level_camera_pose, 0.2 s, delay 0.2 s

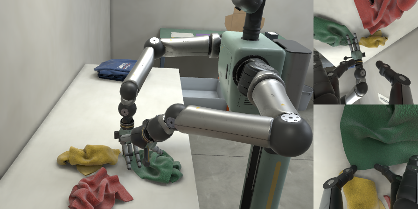R -95 805 1216, 0 100 0, 38 0 -92, 40, tips 0 -30 145, 23 101 131, 0 28 147, -23 102 129. L -55 593 977, -38 64 67, -93 -26 -27, 50, tips 0 34 145, 23 -103 129, 0 -33 146, -23 -101 131. Base. Camera 1625, 2 41 91, 100 -5 0
R476701554500600500538500408040t500500500i500500500m500500500r500500500 L486648494462564567407474473050t500500500i500500500m500500500r500500500 B500500500

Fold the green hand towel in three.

R476702554500600500538500408033t500506500i500502498m500495500r500500499 Lr500498498
